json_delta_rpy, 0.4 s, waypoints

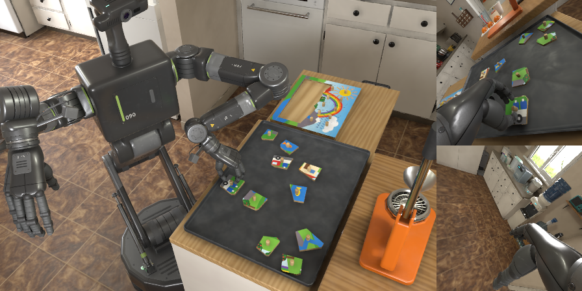R 531 -351 459, 0 0 -100, 92 -39 0, 96, tips 15 -12 123, 21 106 124, 4 106 125, -13 107 122, -28 104 102. L 349 172 48, 0 0 -100, -70 -71 0, 27, tips 14 -26 124, 24 -68 125, 6 -68 125, -10 -41 66, -22 -39 60. Base. Camera 1195 -278 1102, -66 32 -68, 51 86 -8

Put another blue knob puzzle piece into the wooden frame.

{"right": {"position": {"x": -0.4, "y": 0.1, "z": 0.2}, "rotation": {"roll": -0.1, "pitch": 0.0, "yaw": 0.0}}, "left": {"position": {"x": -1.2, "y": 2.3, "z": 0.2}, "thumb": {"thumb_x": 0.0, "thumb_y": -0.1, "thumb_z": 0.0}, "middle": {"middle_x": 0.0, "middle_y": 0.1, "middle_z": 0.0}, "ring": {"ring_x": 0.0, "ring_y": 0.2, "ring_z": -0.7}, "little": {"little_x": 0.3, "little_y": 0.0, "little_z": 0.0}}, "base": {"forward": 0.1, "left": 0.0, "turn_left": 0.0}}
